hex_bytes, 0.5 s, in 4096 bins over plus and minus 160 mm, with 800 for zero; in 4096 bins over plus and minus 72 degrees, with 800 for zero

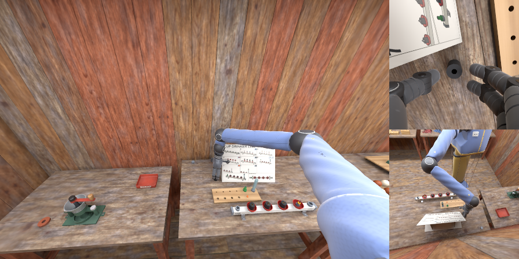R 169 818 719, 0 100 0, -26 0 -97, 45, tips 0 -34 177, 15 34 178, -15 33 178. Base. Camera 886, 0 50 87, 100 0 0

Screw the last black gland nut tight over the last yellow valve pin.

7F37E794C800800800C738008637FF8007B47FF8007B8801800800800
